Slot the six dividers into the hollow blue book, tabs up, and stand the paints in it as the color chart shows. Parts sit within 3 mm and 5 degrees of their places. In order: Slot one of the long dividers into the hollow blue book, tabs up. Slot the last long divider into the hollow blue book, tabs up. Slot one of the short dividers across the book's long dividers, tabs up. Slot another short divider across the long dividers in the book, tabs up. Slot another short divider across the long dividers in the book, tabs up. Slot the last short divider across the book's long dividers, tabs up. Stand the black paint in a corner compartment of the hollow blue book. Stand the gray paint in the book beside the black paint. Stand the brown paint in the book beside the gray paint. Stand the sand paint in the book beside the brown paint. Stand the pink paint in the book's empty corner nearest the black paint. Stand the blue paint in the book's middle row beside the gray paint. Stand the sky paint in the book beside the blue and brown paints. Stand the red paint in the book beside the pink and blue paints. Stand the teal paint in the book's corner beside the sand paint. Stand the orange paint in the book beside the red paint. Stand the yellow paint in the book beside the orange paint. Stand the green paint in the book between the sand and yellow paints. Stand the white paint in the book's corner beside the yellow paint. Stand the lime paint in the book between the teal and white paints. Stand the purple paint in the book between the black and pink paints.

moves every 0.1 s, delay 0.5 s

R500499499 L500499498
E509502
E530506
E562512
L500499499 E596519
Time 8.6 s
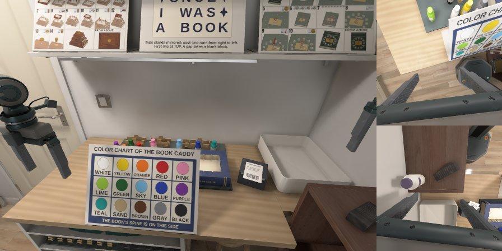C529 R631574343500600500403500523128e650531263 L387599350500600500597500478128e344526277 E513529

E625525
E644529
E652530
E646529
E628525
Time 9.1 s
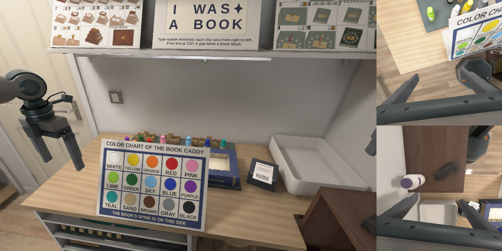C530 R642573330500600500405500532128e653530249 L399598361500600500595500468128e350526291 E518530

E600520
E564512
hold
hold
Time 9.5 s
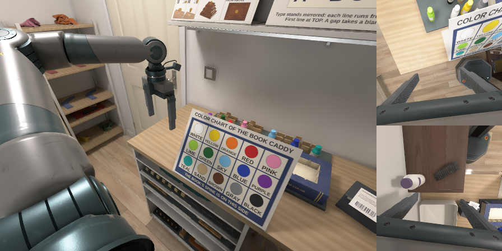C537 R674571240500600500436500577128e641528165 L485596394500600500564500423128e406524361 E550536

hold
hold
hold
hold
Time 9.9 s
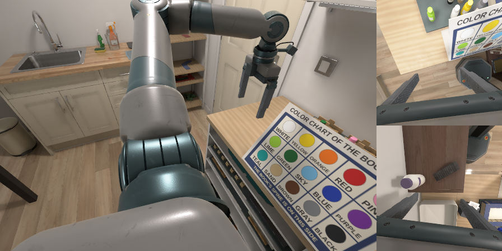C542 R660569159500600500478500598128e597526107 L562594383500600500522500402128e477521389 E577542

R494504507500505500460
R490508517500510500460
R484514528500517500460
R481517536500521500460
R478519540500523500460
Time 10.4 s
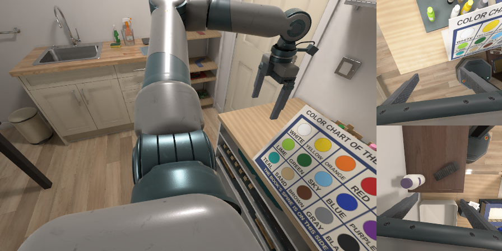C542 R657569152500600500483500599128e591525103 L569594380500600500517500402128e484521390 E580542

R478519541501524500460
R478519541501524500468e508499511
R478519541501524500500
R477519541501524500500
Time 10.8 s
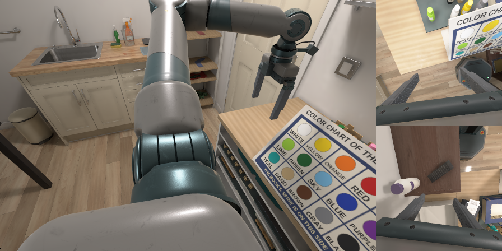C542 R654572158500600500496500600072e592526104 L569594380500600500517500402128e484521390 E580542

R477519541501524500500
R478520541501524500500
R478520541501524500500
R478520541501524500500e514497523
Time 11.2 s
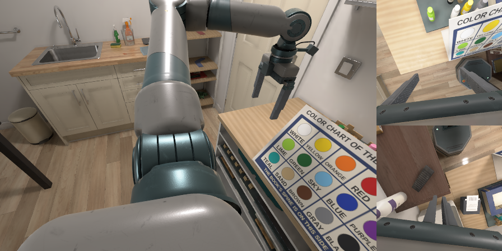C542 R647579172500600500524500597014e594527106 L569594380500600500517500402128e484521390 E580542

R478519540501524500500
R481516535501521500500
R484513528501517500500
R490508517501511500500
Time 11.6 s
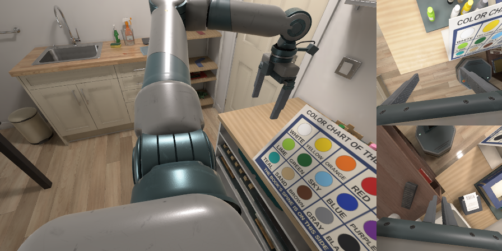C542 R640585187501600500551500586014e598526111 L569594380500600500517500402128e484521390 E580542

hold
R498501501
hold
hold
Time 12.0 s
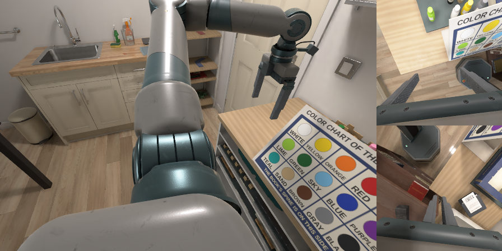C542 R633592200501600500572500569014e603525119 L569594380500600500517500402128e484521390 E580542

hold
hold
R499498498
hold
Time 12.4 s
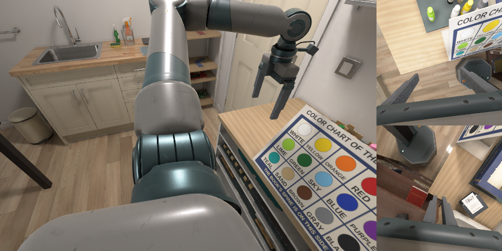C542 R631594203501600500577499564014e604525122 L569594379500600500517500402128e484521390 E580542

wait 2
R499499498
R499495498e501495502 L499494499e502494500
R499487498e501487502 L499486499e502486500
R499477499e501478502 L498476499e502477499
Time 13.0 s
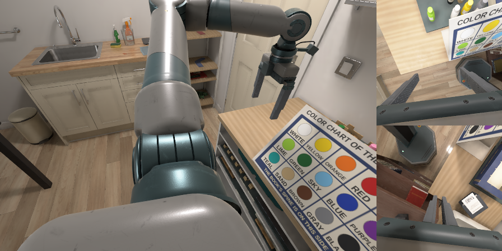C542 R631594203501600500577499564014e604525122 L569594380500600500517500402128e484521390 E580542

R498470499500500500500e501474502 L498469498e502471499
R498466499e501471502 L498466498e502468498
R499468499e501472502 L499468498e503469499
R499472499e501473502 L499471499e503470499
R499475499e501475502 L499474499e503472500
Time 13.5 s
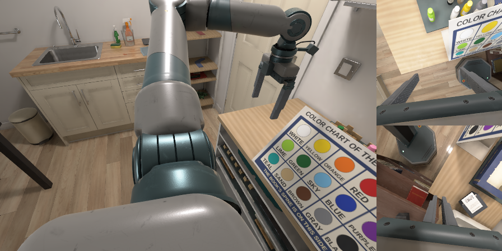C542 R631593203501600500577499564014e604526122 L569594380500600500517500402128e484522390 E580542

R499478499e502477501 L499477499e502474500
R499485498e502483501 L498485499e502481501
R499493498
hold
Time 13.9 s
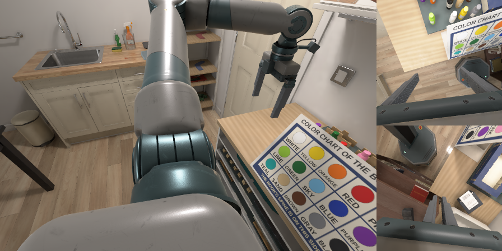C542 R631592203501600500577499564014e604525122 L569592379500600500517500402128e484522390 E580542

hold
hold
hold
hold
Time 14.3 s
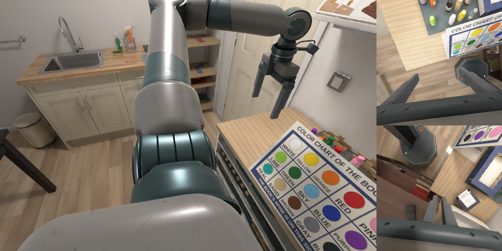C542 R631594203500600500577500564014e604525122 L569594380500600500517500402128e484522390 E580542

L499498498 B502503503
B506509508
B511517516
B517526524
B522534532
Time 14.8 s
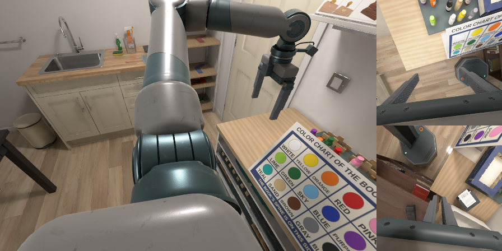C542 R631594203500600500577500564014e604525122 L569594380500600500517500402128e484522390 E580542

B526542539
B529548545
B532553550
B534557553
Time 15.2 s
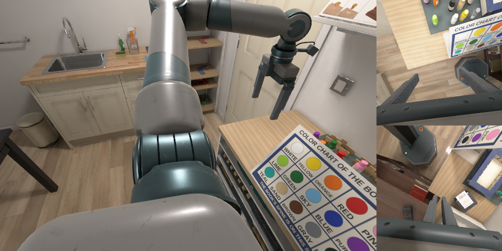C542 R631594204501600501577499564014e605525124 L569593380500600501517501402128e485521392 E580542

B535560556
B536561557
B537561558
B536561557
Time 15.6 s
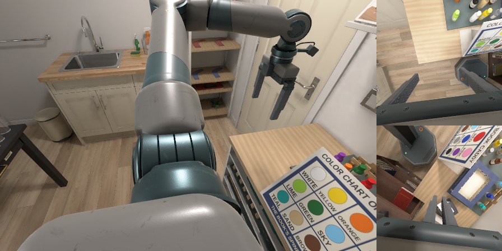C542 R631594203500600500577500564014e604525123 L569594380500600500517500402128e484521391 E580542

B535558554
B533554551
B530549547
B526544541
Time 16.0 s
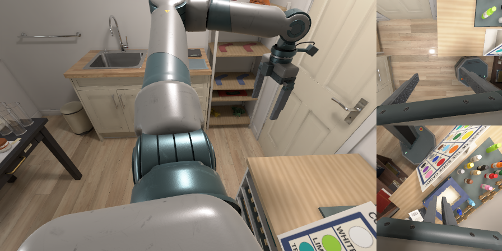C542 R631594203500600500577500564014e604525122 L569594380500600500517500402128e484521390 E580542

B523537534
B519529527
B513520520
B507511512
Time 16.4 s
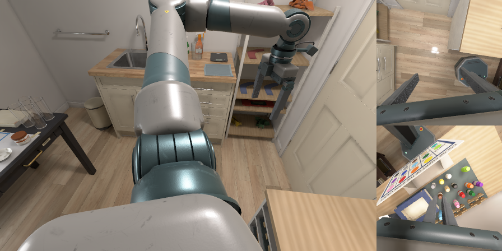C543 R631594203500600500577500564014e603525121 L569594379500600500517500402128e483522389 E580542

hold
hold
hold
hold
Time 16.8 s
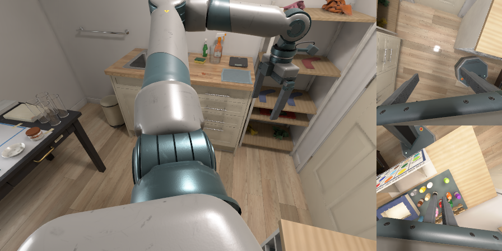C543 R631594202500600500577500564014e604525120 L569594379500600500517500402128e484521389 E580542

hold
hold
hold
hold
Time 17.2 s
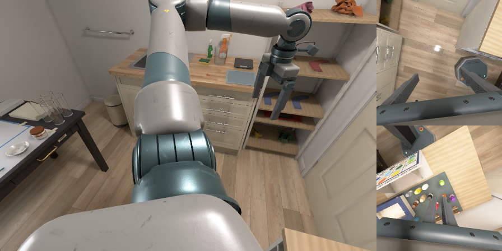C542 R631594202500600500577500564014e604525121 L569594379500600500517500402128e484521389 E580542

hold
hold
hold
hold
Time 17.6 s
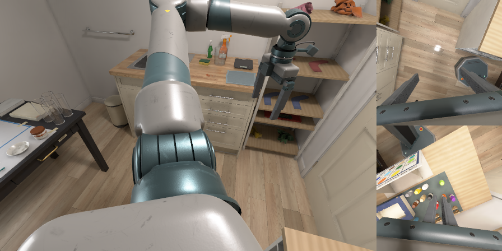C542 R631594203500600500577500564014e604525122 L569594379500600500517500402128e484521390 E580542

E496500
E484500
E462500
E434500
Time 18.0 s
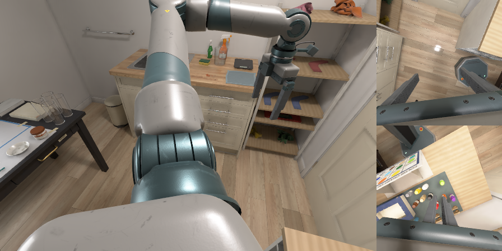C542 R631594203501600500577500564014e604525122 L569594379500600500517500402128e484521390 E580542

E406500
E380500
E358500
E341500
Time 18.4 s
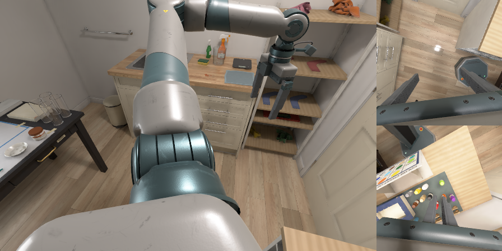C542 R631594205500600500575500566014e606525124 L566594381500600500519500402128e482521390 E579542

E328500
E321500
E319500
E324500
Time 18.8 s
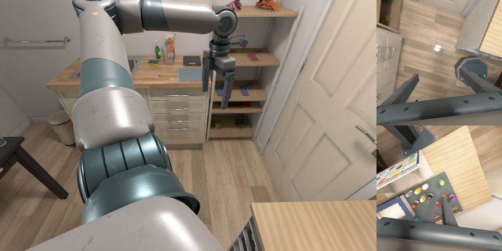C542 R632594250500600500550500587014e634525165 L513594394500600500550500413128e430521375 E560542

E334500
E349500
E369500
E394500
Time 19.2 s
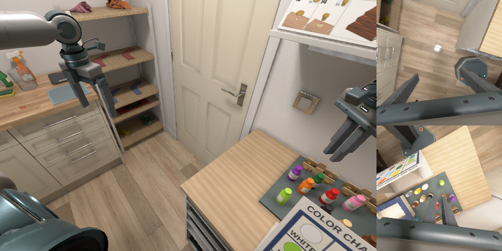C543 R587594330500600500483500599014e644525266 L404594365500600500594500466128e352521297 E520542

E422500
E452500
hold
hold
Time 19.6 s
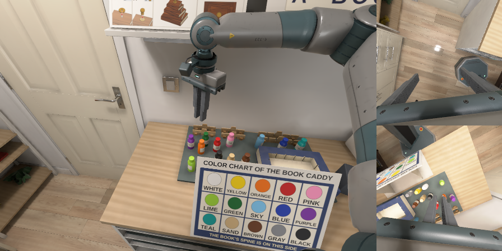C542 R499594364500600500422500563014e583525353 L337594269500600500593500536128e343521184 E479542

hold
hold
hold
hold
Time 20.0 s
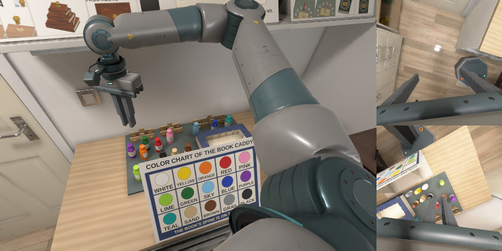C542 R448594354500600500404500529014e530525376 L334594205500600500573500568128e372521129 E457542

hold
Re498509502
Re497520505
Re496530507
Re493531506
Re493531505
Re492531504
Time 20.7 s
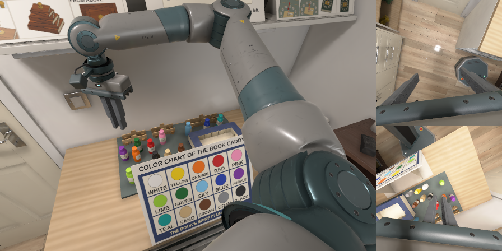C542 R443594352500600500403500526014e525525377 L335594200500600500571500571128e375521124 E455542

Re494525503
hold
hold
hold
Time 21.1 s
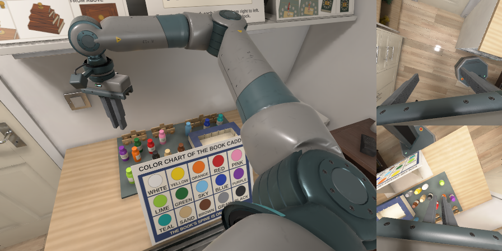C542 R443594352500600500403499526014e525533378 L335594200500600500571500571128e375521125 E455542

hold
R507508502500502500500
R513518504500505500500
R525532509500510500500
